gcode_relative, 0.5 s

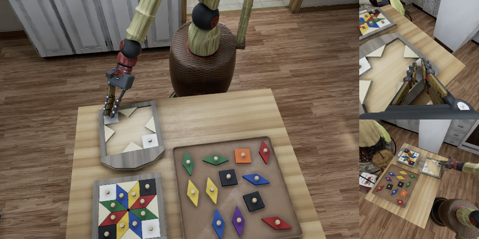R 538 -355 55, 66 -28 -70, -39 -92 1, 13. Base. Camera 1160 16 1025, -54 -7 -84, -11 99 -1

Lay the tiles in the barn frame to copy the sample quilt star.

G91 G1 X0.2 Y-0.9 Z0.2 A0.0 B0.0 C0.0 S24.8
